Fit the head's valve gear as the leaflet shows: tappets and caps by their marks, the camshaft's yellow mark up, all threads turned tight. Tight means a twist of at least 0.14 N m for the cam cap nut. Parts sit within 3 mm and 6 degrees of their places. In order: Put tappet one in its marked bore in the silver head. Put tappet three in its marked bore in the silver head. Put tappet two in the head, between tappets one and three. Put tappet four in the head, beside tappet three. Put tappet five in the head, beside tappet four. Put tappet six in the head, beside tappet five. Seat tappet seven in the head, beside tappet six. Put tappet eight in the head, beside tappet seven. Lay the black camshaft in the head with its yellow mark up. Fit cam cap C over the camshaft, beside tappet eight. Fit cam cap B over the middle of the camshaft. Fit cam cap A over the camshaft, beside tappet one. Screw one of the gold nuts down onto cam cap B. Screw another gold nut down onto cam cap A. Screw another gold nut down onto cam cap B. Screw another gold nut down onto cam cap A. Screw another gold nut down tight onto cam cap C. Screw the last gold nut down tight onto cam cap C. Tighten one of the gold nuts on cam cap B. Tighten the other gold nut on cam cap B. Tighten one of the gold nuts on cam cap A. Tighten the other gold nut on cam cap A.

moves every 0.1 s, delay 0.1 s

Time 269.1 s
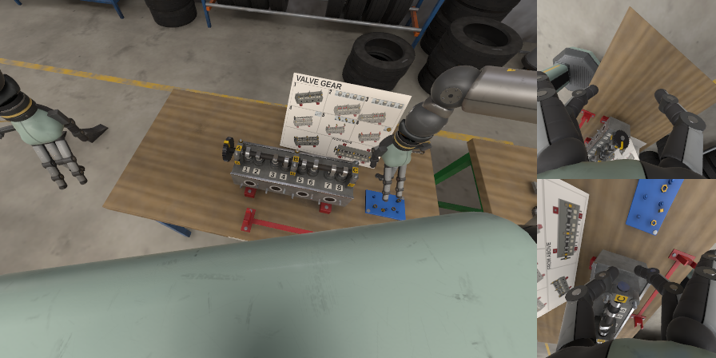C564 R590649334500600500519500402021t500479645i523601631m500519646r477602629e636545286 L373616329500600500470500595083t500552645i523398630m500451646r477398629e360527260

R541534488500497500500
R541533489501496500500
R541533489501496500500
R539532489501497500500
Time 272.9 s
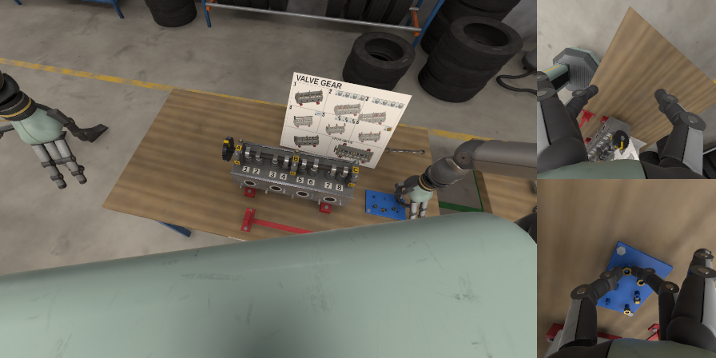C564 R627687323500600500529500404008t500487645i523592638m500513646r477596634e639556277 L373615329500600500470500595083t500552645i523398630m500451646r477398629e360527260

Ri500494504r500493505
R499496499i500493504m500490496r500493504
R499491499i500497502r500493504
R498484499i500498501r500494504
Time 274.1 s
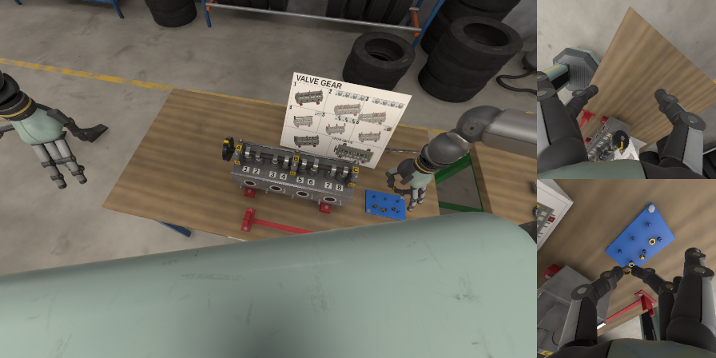C564 R608661326500600500565500424008t500487645i523584643m500513646r477580644e641551272 L373615329500600500470500595083t500552645i523398630m500451646r477398629e360527260

R461467504500475500500i500497501
R462468504499476500500i500496502
R462469505499477500500
R460470506500478500500i500496502e488489530
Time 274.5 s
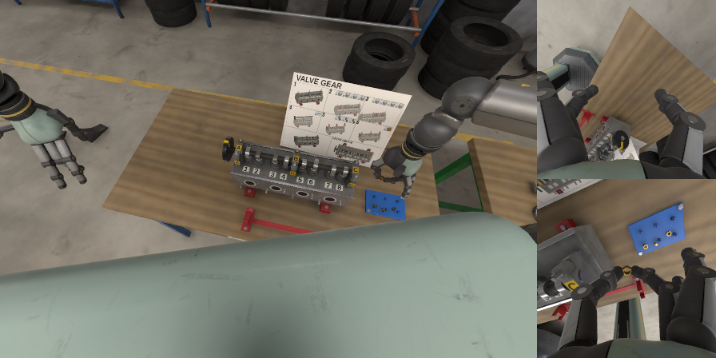C564 R591647328501600500588499453008t500487645i523581644m500513646r477578645e639549280 L373615329500600500470500595083t500552645i523398630m500451646r477398629e360527260

R457472505500478501500e482486534
R453479506499474501500e475483542
R450487506499470500500e470478547
R450493507500471500500e465480546
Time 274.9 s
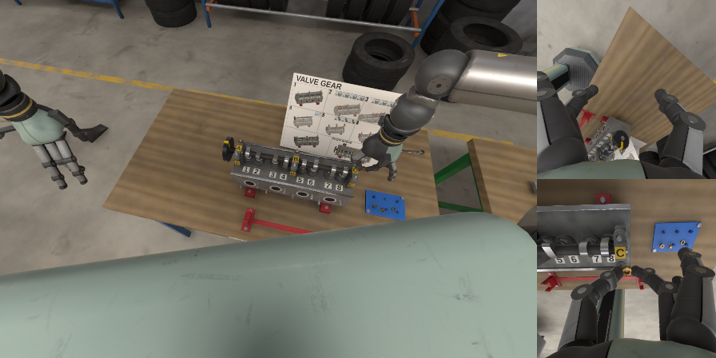C564 R571637331500600500599500489008t500487645i523578645m500513646r477578645e632544294 L373616329500600500470500595083t500552645i523398630m500451646r477398629e360527260

R449496507500473500500e461486544
R451499506500471500500e460492540
R452498506500468501500
R451499506500468501500
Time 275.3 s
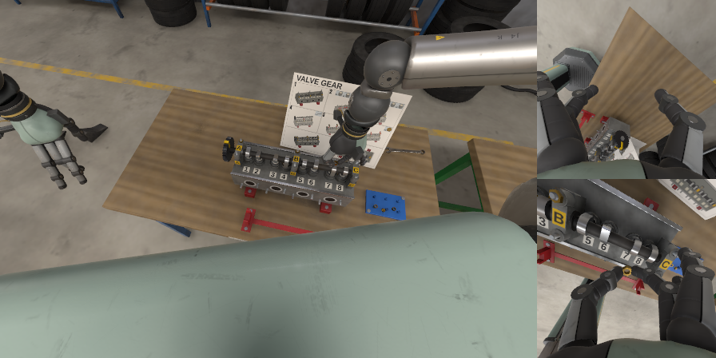C564 R549636335501600500594499533008t500487645i523578645m500513646r477578645e615538313 L373616329500600500470500595083t500552645i523398630m500451646r477398629e361528259

R450499506500469501500
R451499506500470501500
R456499506500473500500e453490521
R470503503500481500500e465487513
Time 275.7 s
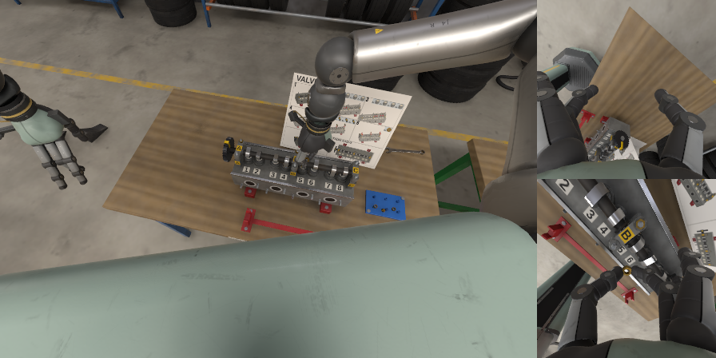C564 R527636338500600500569500572008t500487645i523578645m500513646r477578645e596536326 L373616329500600500470500595083t500552645i523398630m500451646r477398629e361528259

R486506501500491501500e479494506
R497504499500497501500e493499502
hold
hold
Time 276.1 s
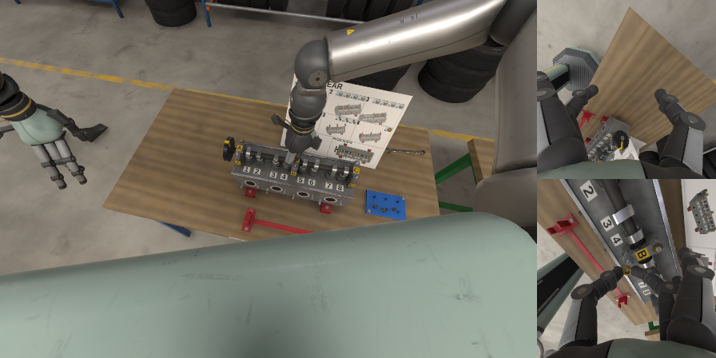C564 R521637338500600500559500581008t500487645i523578645m500513646r477578645e586532330 L373616329500600500470500595083t500552645i523398630m500451646r477398629e361527259

R501499500
R500500500
R501502499
R502503499
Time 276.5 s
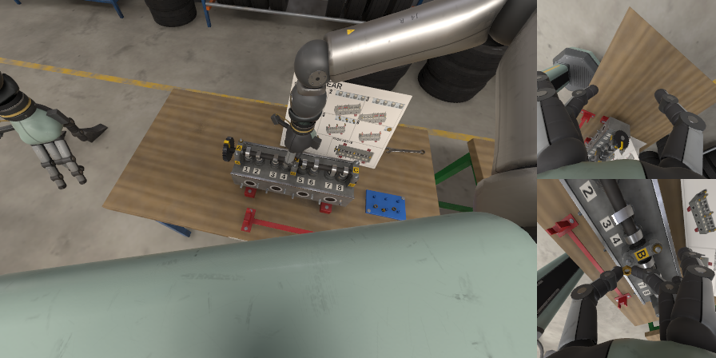C564 R521637339500600500559500581008t500487645i523578645m500513646r477578645e586532330 L373616329500600500470500595083t500552645i523398630m500451646r477398629e361528259

R503504499
R503505500
R502505500
R501504499
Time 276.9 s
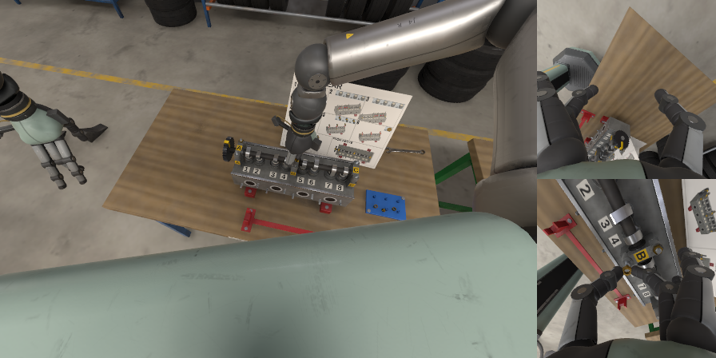C564 R521640339500600500559500581008t500487645i523578645m500513646r477578645e586534330 L373616329500600500470500595083t500552645i523398630m500451646r477398629e361528259

R501504499
R502504499
R502504499
R501504499
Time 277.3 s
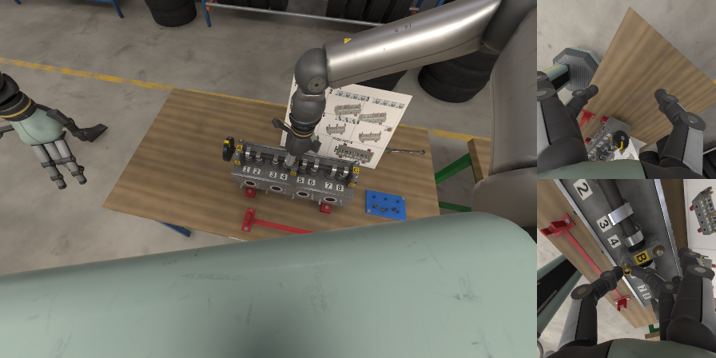C564 R522641339500600500559500581008t500487645i523578645m500513646r477578645e586535330 L373616329500600500470500595083t500552645i523398630m500451646r477398629e361528259

R501504499
R501505499
R501505499
R501504499
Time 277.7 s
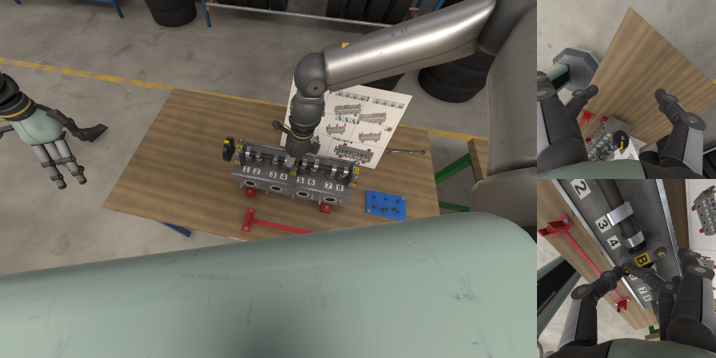C564 R522644339500600500559500581008t500487645i523578645m500513646r477578645e585536330 L373616329500600500470500595083t500552645i523398630m500451646r477398629e361528259

R501502500
hold
hold
R500500499500508500500
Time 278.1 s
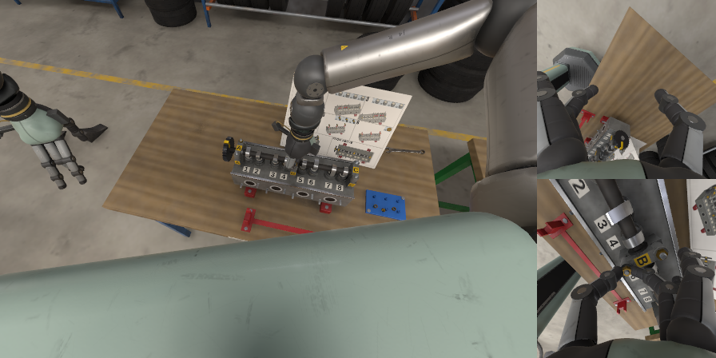C564 R522645339500600500559500581008t500487645i523578645m500513646r477578645e585537331 L373616329500600500470500595083t500552645i523398630m500451646r477398629e361528259

R500500499500518500500
R500500499500532501500
R500500499501545500500
R500500499500551500500
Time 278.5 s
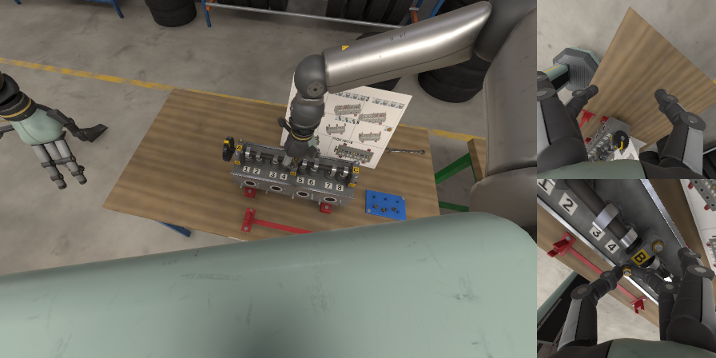C564 R521645339500600500583500555008t500487645i523578645m500513646r477578645e586539330 L373616329500600500470500595083t500552645i523398630m500451646r477398629e361528259

R500500499500552500500e502509500
R500500499500553500500
R500500499500553500500
R500500499500552500500e501507500
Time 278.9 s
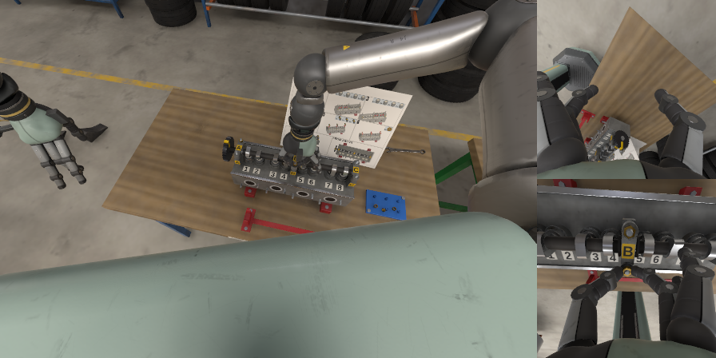C564 R521644339500600500598500481008t500487645i523578645m500513646r477578645e587542330 L373615329500600500470500595083t500552645i523398630m500451646r477398629e361527259

R500500499501552500500e499498501
R500500499501552500500e498495501
R500500498500552500500
R500500498500552500500
